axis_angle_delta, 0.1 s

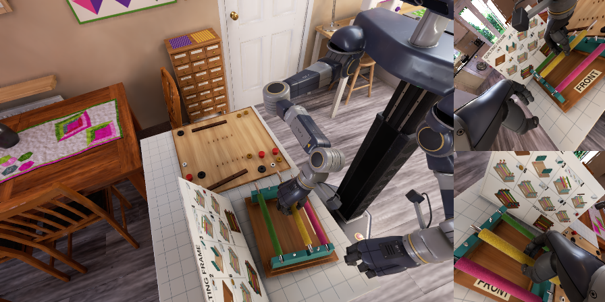R 456 152 997, -21 2 -98, 97 -15 -21, 17, tips 15 30 124, 24 62 125, 7 62 125, -10 43 56, -22 42 51. L 383 362 1051, 0 0 -100, -94 34 0, 32, tips 15 -23 124, 23 -70 125, 6 -70 125, -10 -40 66, -22 -39 60. Base. Camera 710 421 1715, -14 -64 -76, -94 33 -10

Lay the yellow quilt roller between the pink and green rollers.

right position: 0.0 0.1 -1.7; rotation: 0.76 -0.62 0.17 0.4; gripper: 0.2; thumb: 0.2 2.0 -0.7; index: -0.1 -0.9 -0.3; middle: -0.1 -0.9 -0.4; ring: 0.0 0.0 0.0; little: 0.1 0.0 0.0
left position: 0.0 -0.1 0.0; gripper: 3.2; thumb: 0.1 0.0 -0.1; index: 0.0 0.0 0.0; middle: 0.0 0.0 0.0; ring: 0.0 0.0 -0.1; little: 0.0 0.0 0.0
base: 0.0 0.0 0.0
